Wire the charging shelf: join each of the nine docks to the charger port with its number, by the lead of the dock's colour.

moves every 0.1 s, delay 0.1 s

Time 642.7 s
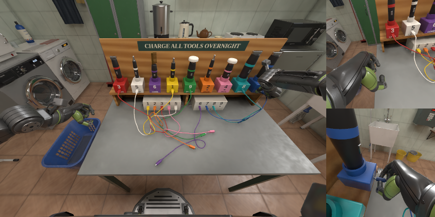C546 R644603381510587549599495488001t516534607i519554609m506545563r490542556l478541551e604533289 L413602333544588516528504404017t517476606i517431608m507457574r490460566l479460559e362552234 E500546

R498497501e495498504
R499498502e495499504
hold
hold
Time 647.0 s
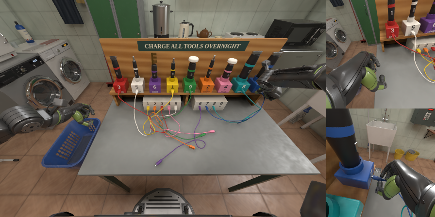C546 R643602378511587549599495486003t517533606i518558608m506544574r490540566l478539559e599527291 L413602333544588516528504404017t517476606i517431608m507457574r490460566l479460559e362552234 E500546

Rt501503498i501495497
Rt502514492i503483491m500500498r500500497l501500498
Rt503523484i505476483m500500497
Rt504526481i506475480m500500497r500500497l501501497
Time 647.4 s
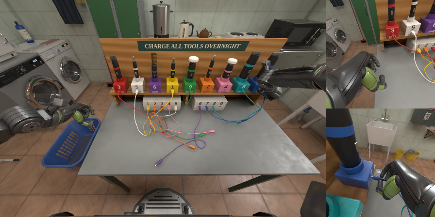C546 R643602378511587549599495486001t518535606i519558608m506544573r490540565l479539558e600527291 L413602333544588516528504404017t517476606i517431608m507457574r490460566l479460559e362552234 E500546

Rt503524483i505477482m500500497r500500497
R500499501t503523485i505478484m500500497r500500497l501500498
R500498502t504525482i506476481m500500497r500500497l500500498e503505500
R500497503t504527480i507473478m500500497r500500497l500500498e504506499
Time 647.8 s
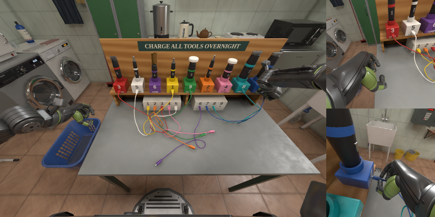C546 R643602378512587548599495486000t517536606i518558609m507544569r490540561l479540556e600528291 L413602333544588516528504404017t517476606i517431608m507457574r490460566l479460559e362552235 E500546

R500497504m500500497l500500498e502504500
Ri507473477m500500497r500501497l500501498
Rm500500497l500501498
hold
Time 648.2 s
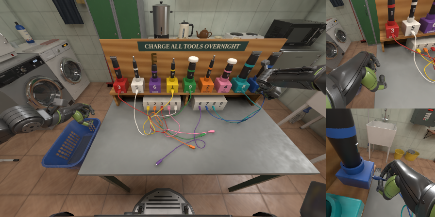C546 R642602379512587548599495486000t516537606i518558609m507544565r490540558l479541553e601529291 L413602333544588516528504404017t517476606i517431608m507457574r490460566l479460559e362552235 E500546

hold
R500497503t506527479i508472475m500501498r499501499l500501499
R500497504501501500500
R501497505501502500500t506527478i508471474m500501499
R501497506r500502499
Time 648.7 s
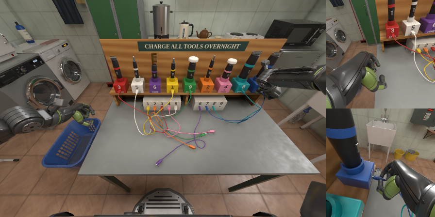C546 R643602379512587548599495484000t516537606i518558609m507545562r490542557l478542551e600529292 L413602333544588516528504404017t517476606i517431608m507457574r490460566l479460559e362552235 E500546

R501497507500501500500
hold
hold
R501498507501501500500
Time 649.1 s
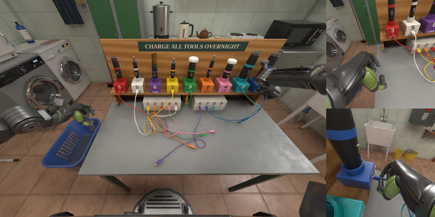C546 R643602380513587548598495483000t516537605i518559609m507545562r490543556l478542551e600530293 L413602333544588516528504404017t517476606i517431608m507457574r490460566l479460559e362552235 E500546

R501498508
R500499508501502500500
R499499507
R500498507500501500500
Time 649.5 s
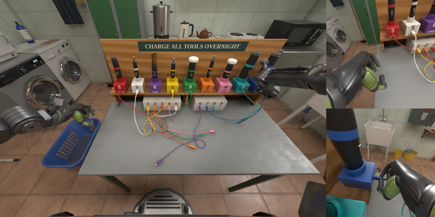C546 R643602381514587548598495481000t515538605i518559609m507545562r490543556l478542551e599531294 L413602333544588516528504404017t517476606i517431608m507457574r490460566l479460559e362552235 E500546

R500498507500501500500t507526480i508470473
hold
R500498507
hold
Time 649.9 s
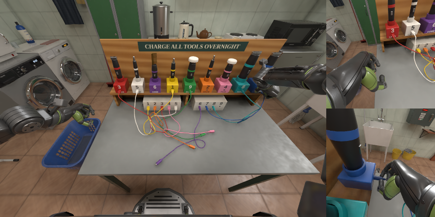C546 R643602381515587548598494480000t515538605i518560609m507545562r490543556l478542551e598531295 L413602333544588516528504404017t517476606i517431608m507457574r490460566l479460559e362552235 E500546

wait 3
R499497506
hold
R499497505t508526481i508470472
R499497504
hold
R499497504
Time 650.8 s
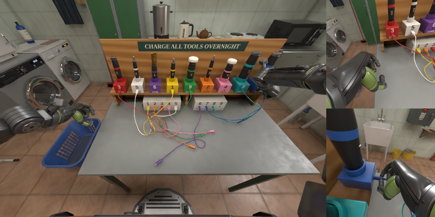C546 R642602381515587548598494480000t515538605i518560609m507545562r490543556l478542551e598530294 L413602333544588516528504404017t517476606i517431608m507457574r490460566l479460559e362552235 E500546

hold
Rt508525482
Rt506520487i506475480
R498497504t502507496i502490495
Rt500499500i500501500
R497498505t500497500i500503500
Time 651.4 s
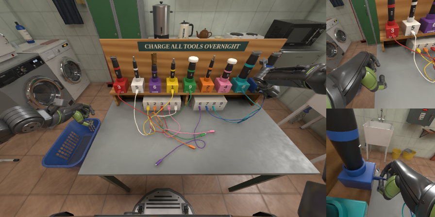C546 R642601381515587548598495480000t515537605i518560609m507545562r490543556l478542551e598530294 L413602333544588516528504404017t517476606i517431608m507457574r490460566l479460559e362552235 E500546

R496497503t500495500i499506500
R496494497t501492501i499505499m500499505r500498504l501498502e504498496
R497488493t501492501i499505499m500498507r500499503l500499502e509495490
R499487486t501492501i499506498m500498507r500498507l501498506
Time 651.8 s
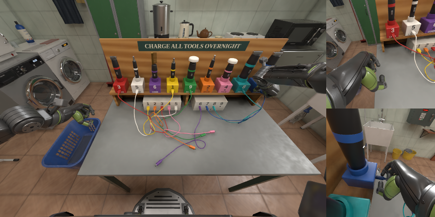C546 R641599380515587548598495480010t516530606i517567608m507544567r490542558l479541553e600529291 L413602332544588516528504404017t517476606i517431608m507457574r490460566l479460559e362552234 E500546

R500489479t501495501i500504499m500500506l500499504
R501492469i500501500m500500505r500500504
R501493462500499501500r500500502l500500502
R496494459500495501500r500500502
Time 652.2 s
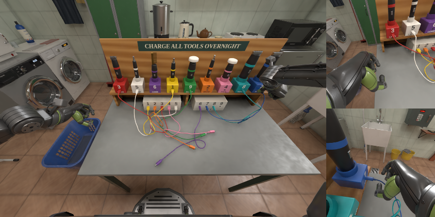C546 R641595368514586548598495481016t517525607i517570608m507543573r490541564l478540557e607521280 L413602333544588516528504404017t517476606i517431608m507457574r490460566l479460559e362552234 E500546

R491496462500491500500i500499500
R485498472499487500500r500500502l500500501
R481500482499483501500r500499501
R479501488499482500500l501500501e511499475
